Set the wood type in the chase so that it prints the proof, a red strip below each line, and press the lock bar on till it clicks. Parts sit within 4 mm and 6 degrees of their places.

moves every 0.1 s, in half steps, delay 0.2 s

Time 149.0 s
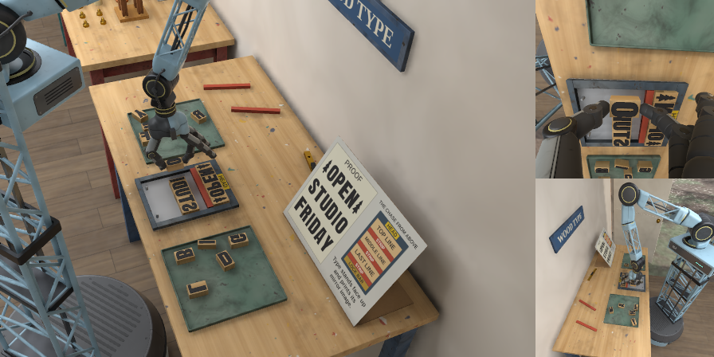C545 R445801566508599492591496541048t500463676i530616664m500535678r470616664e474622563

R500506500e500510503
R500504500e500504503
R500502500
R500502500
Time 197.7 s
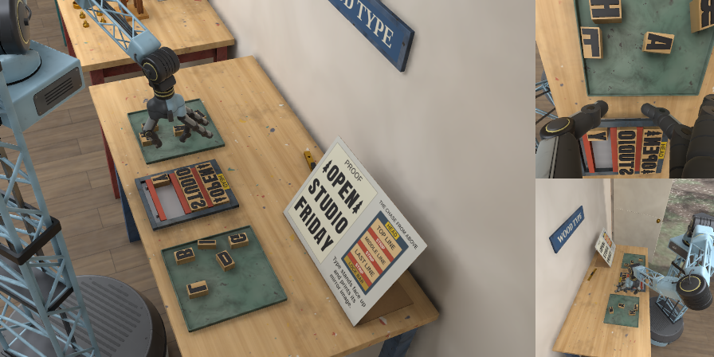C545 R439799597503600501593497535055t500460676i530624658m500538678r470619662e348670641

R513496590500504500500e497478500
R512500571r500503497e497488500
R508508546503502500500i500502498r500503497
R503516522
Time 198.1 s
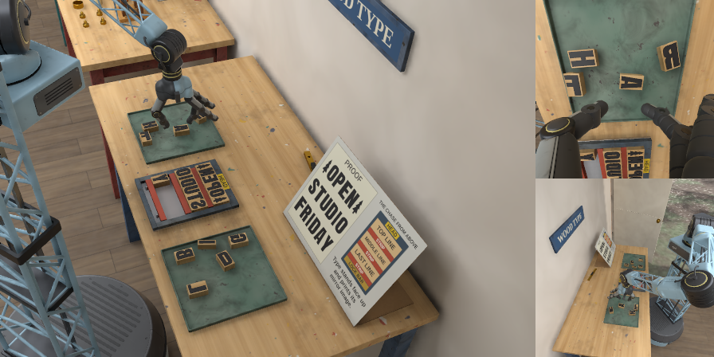C545 R442798618503600500595497532055t500460676i530623658m500539678r470617663e347666642

R501516506r500505496
R500512500
R500506500
R500504500r500505496
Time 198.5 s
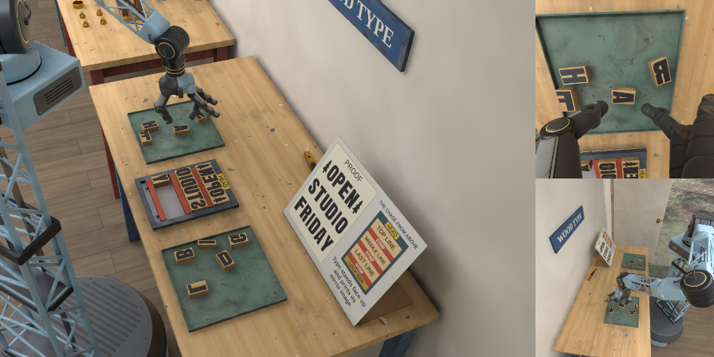C545 R443801622503600501595497532055t500460676i530623659m500539678r470617664e348667642

Rr500504496
hold
Rr500504496
hold
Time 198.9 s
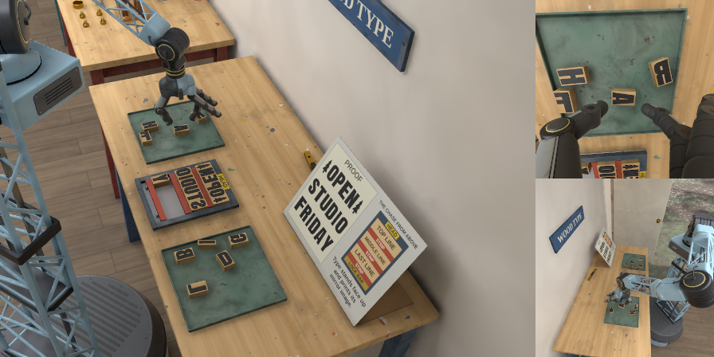C545 R443801622503600501595496532055t500460676i530623659m500539678r470620661e348667642

R500502500
R498512499
R498522499
R498530499e501524498
R500532500e500530497
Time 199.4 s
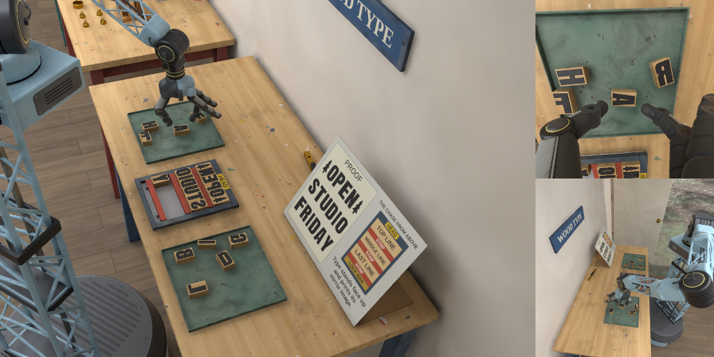C545 R443804622503600501595497532055t500460676i530623659m500539678r470621660e349669642

R499528502
R500522500
hold
R500502500
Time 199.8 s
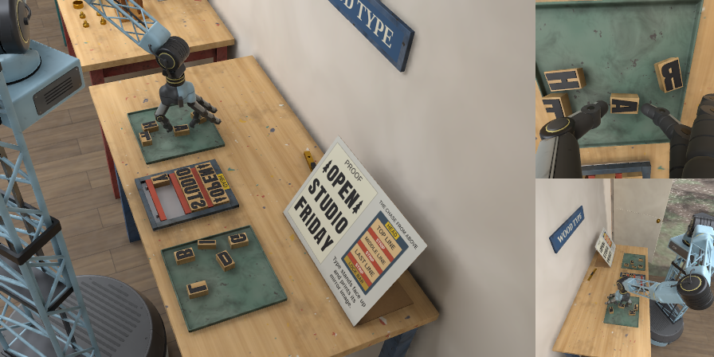C545 R443810622503600501595497532055t500460676i530623659m500539678r470621660e349674641

hold
hold
Rt500502500i500502498m500498500r500503497
Rt500505500m500494500
hold
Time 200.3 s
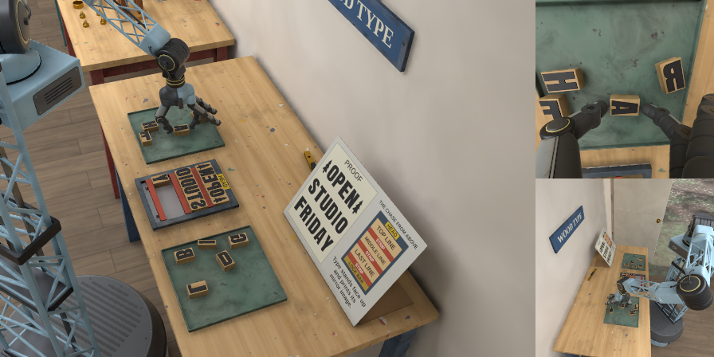C545 R443810622503600501595496532055t500460676i530623659m500538678r470621660e349674641

Rt500505500m500494500r500504496
Rt500501500m500498499
Rt500501500i500501499m500496499r500503497
Ri500499500r500501499
Ri500499501
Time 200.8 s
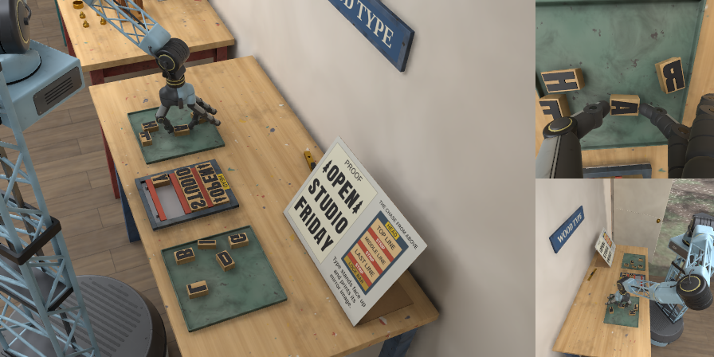C545 R443810622503600501595496532048t500463676i530622660m500534678r470620661e349674641

Rm500497499r500501499
hold
Ri500501499
Rt500502499i500499500m500496499
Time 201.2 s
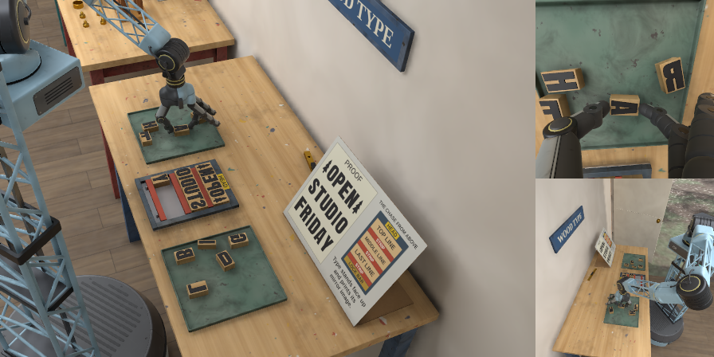C545 R443810622503600501595496532047t500463676i530620661m500534678r470617664e349674641

R500492500t500503499i500498501r500502498
R500480500i500496503m500495499r500501499
R500456497i500493505e489472502
R500442487500498500500e486462502
